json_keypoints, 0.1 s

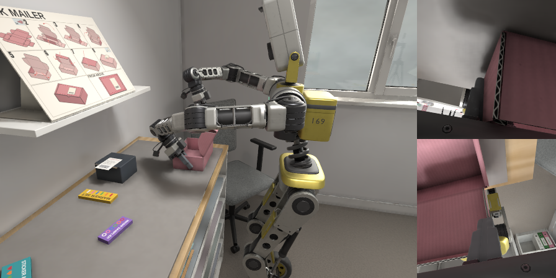R 385 -99 204, -41 0 -91, 1 -100 0, 0. L 419 102 37, -66 0 -75, 0 -100 -1, 9. Base. Camera 136 1031 543, 20 -91 -37, -98 -22 1
{"right": {"points": [433.9, -98.7, 313.5, 384.7, -89.1, 204.0, 384.8, -109.1, 204.1]}, "left": {"points": [498.1, 101.7, 127.8, 419.3, 87.5, 37.3, 419.2, 116.6, 37.4]}, "base": [0.0, 0.0, 0.000]}

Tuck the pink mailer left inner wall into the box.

{"right": {"points": [466.8, -111.3, 335.2, 421.1, -78.5, 225.0, 421.5, -138.5, 223.4]}, "left": {"points": [495.7, 119.5, 121.3, 416.5, 101.0, 32.1, 414.5, 125.8, 32.3]}, "base": [-0.1, 0.0, 0.000]}
